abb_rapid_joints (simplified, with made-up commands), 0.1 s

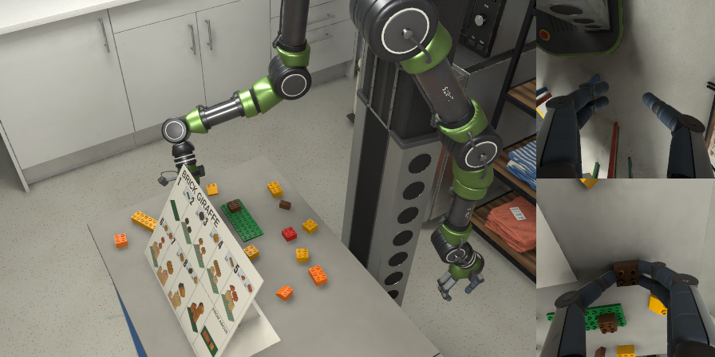R joints 6 -4 79 40 -85 72, 405 -187 830, 0 0 -100, 7 -100 0, 25, tips 0 -20 144, 12 23 146, -12 23 146. L joints -7 -41 43 0 -43 0, -239 262 684, -2 0 -100, -99 13 2, 46, tips 0 32 145, 12 -31 147, -12 -31 147. Torso joints 814. Base. Camera 551 972 1985, -23 -70 -68, -95 33 -2
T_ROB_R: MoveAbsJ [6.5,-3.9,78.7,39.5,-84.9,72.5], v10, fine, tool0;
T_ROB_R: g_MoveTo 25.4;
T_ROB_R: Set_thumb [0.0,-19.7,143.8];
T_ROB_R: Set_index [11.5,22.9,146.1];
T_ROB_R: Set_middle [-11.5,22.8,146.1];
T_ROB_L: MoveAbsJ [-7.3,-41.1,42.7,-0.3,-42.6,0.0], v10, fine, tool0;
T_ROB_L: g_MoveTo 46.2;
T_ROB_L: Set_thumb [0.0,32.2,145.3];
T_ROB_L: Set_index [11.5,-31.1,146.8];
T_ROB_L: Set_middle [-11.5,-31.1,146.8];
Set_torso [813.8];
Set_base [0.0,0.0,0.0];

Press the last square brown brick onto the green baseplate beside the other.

T_ROB_R: MoveAbsJ [4.3,-7.7,85.9,39.6,-86.6,75.8], v300, fine, tool0;
T_ROB_R: g_MoveTo 10.8;
T_ROB_R: Set_thumb [0.0,4.4,132.8];
T_ROB_R: Set_index [11.5,2.5,138.7];
T_ROB_R: Set_middle [-11.5,2.3,138.7];
T_ROB_L: MoveAbsJ [-7.3,-41.1,42.6,-0.3,-42.6,-0.1], v10, fine, tool0;
T_ROB_L: g_MoveTo 45.9;
T_ROB_L: Set_thumb [0.0,31.8,145.3];
T_ROB_L: Set_index [11.5,-31.0,147.1];
T_ROB_L: Set_middle [-11.5,-31.0,147.1];
Set_base [0.1,0.0,0.0];
